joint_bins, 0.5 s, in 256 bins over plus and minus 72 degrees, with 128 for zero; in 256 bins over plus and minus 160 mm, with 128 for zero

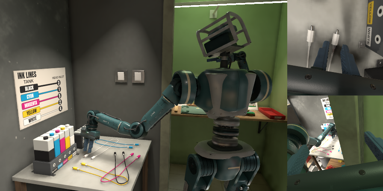R joints 60 36 -5 114 -59 81 -13, 355 -125 564, -2 99 -14, 100 2 0, 110. L joints 3 40 49 69 10 -97 87, 222 720 41, -14 20 -97, 63 77 7, 24. Torso joints 491. Base. Camera -905 600 570, 97 -18 -18, -19 -98 1

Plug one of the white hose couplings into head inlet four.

128 128 128 128 128 128 128 255 133 131 122 113 125 132 128 55 128 128 128 128
